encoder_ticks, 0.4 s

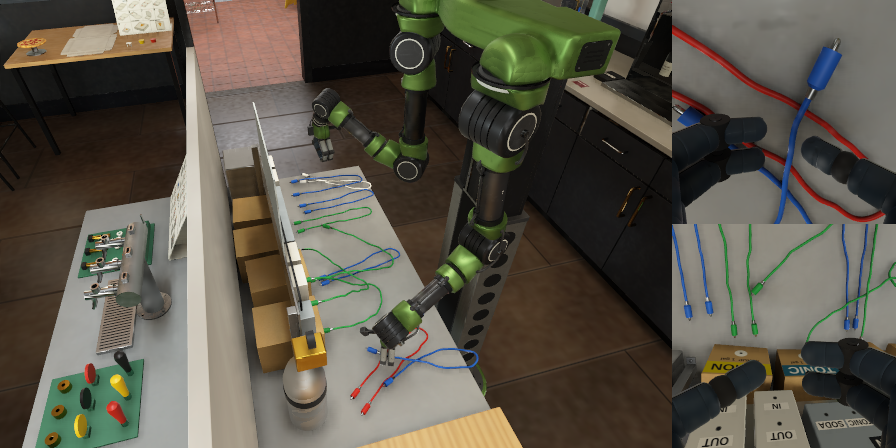R joints 38 -10 134 -18 -99 -145, 316 -420 350, 0 18 -98, -20 96 17, 23, tips 0 -21 130, 12 20 130, -12 19 130. L joints 19 -16 84 29 -96 44, 277 233 41, 0 0 -100, -39 -92 0, 23, tips 0 20 130, 12 -20 131, -12 -20 131. Torso joints 816. Base. Camera 590 912 1229, -17 -73 -66, -97 25 -2
2476,1937,3570,1845,923,394,23,0,-21,130,12,20,130,-12,19,130,2264,1866,3006,2375,952,2550,23,0,20,130,12,-20,131,-12,-20,131,816,0,0,2048

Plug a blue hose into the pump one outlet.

2476,1937,3570,1845,924,394,23,0,-21,130,12,20,130,-12,19,130,2161,1906,2974,2239,854,2346,23,0,20,130,12,-19,131,-12,-19,131,816,0,0,2048
